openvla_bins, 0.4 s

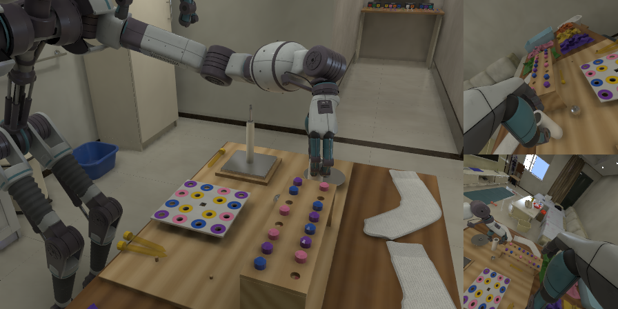R -135 -247 628, 1 89 46, 90 19 -39, 119, tips 21 -14 152, 30 130 154, 6 130 155. L 211 22 916, 1 90 45, 4 -45 89, 42, tips 22 -26 153, 30 -89 154, 6 -89 154. Base. Camera 571, -1 -89 -45

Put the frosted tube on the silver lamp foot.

128 128 128 128 128 128 255 128 128 128 128 128 128 128 128 128 128 128 128 128 128 128 65 128 124 128 128 132 128 128 132 128 128 128 128
